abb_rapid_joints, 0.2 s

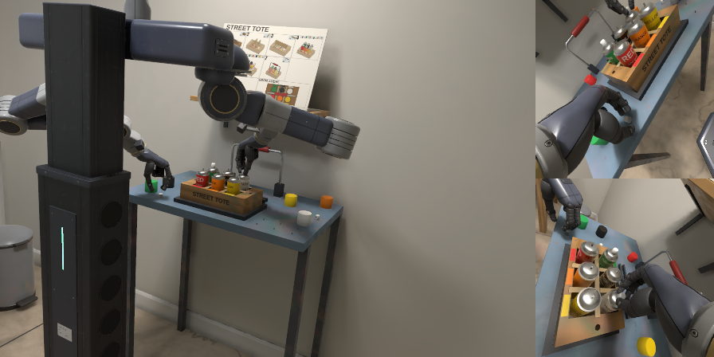R joints 51 76 -93 102 82 -50 -11, 469 -84 134, 4 5 -100, 50 87 6, 4, tips 18 37 124, 25 58 125, 5 55 125, -10 43 56, -22 42 51. L joints 96 61 -128 130 29 -47 24, 331 172 47, 4 -3 -100, -87 49 -5, 25, tips 16 -27 124, 24 -66 125, 6 -67 125, -10 -40 66, -22 -39 59. Torso joints 599. Base. Camera -727 -706 460, 88 39 -25, 43 -90 11
T_ROB_R: MoveAbsJ [50.8,75.7,-92.8,102.3,82.1,-50.3,-11.0], vmax, fine, tool0;
T_ROB_R: g_MoveTo 4.3;
T_ROB_R: Set_thumb [17.5,37.2,124.1];
T_ROB_R: Set_index [24.8,58.0,125.2];
T_ROB_R: Set_middle [5.3,54.9,124.7];
T_ROB_R: Set_ring [-9.9,42.7,55.8];
T_ROB_R: Set_little [-21.9,41.9,50.9];
T_ROB_L: MoveAbsJ [96.2,60.6,-128.3,130.1,28.6,-46.9,23.8], vmax, fine, tool0;
T_ROB_L: g_MoveTo 24.8;
T_ROB_L: Set_thumb [15.6,-27.0,124.4];
T_ROB_L: Set_index [23.9,-66.4,125.0];
T_ROB_L: Set_middle [6.1,-67.2,125.4];
T_ROB_L: Set_ring [-9.7,-40.1,66.0];
T_ROB_L: Set_little [-21.6,-39.4,59.1];
Set_torso [599.1];
Set_base [0.0,0.0,0.0];

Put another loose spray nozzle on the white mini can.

T_ROB_R: MoveAbsJ [50.0,74.5,-92.5,99.2,87.9,-52.1,-21.4], vmax, fine, tool0;
T_ROB_R: g_MoveTo 0.0;
T_ROB_R: Set_thumb [18.3,62.1,113.1];
T_ROB_R: Set_index [21.7,45.3,120.5];
T_ROB_R: Set_middle [5.3,42.8,118.5];
T_ROB_R: Set_ring [-10.2,42.5,55.8];
T_ROB_R: Set_little [-21.4,41.7,51.3];
T_ROB_L: MoveAbsJ [96.0,60.7,-128.0,130.2,28.8,-47.1,23.8], vmax, fine, tool0;
T_ROB_L: g_MoveTo 25.4;
T_ROB_L: Set_thumb [15.8,-27.1,124.7];
T_ROB_L: Set_middle [6.0,-67.3,125.5];
T_ROB_L: Set_ring [-9.8,-40.0,65.6];
T_ROB_L: Set_little [-21.3,-39.3,58.5];
Set_base [0.1,0.0,0.0];
